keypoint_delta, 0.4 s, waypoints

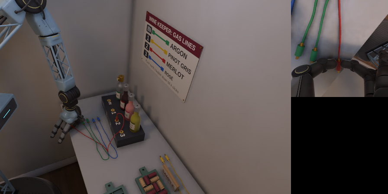R -349 941 771, -8 100 2, -54 -3 -84, 6, tips 0 -18 156, 30 113 166, 0 12 158, -30 116 164. Base. Camera 942, 7 64 77, 99 -12 0

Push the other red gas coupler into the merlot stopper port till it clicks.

R500497500496500493503500504t500512495i500493505m500482489r500488508 B500500500
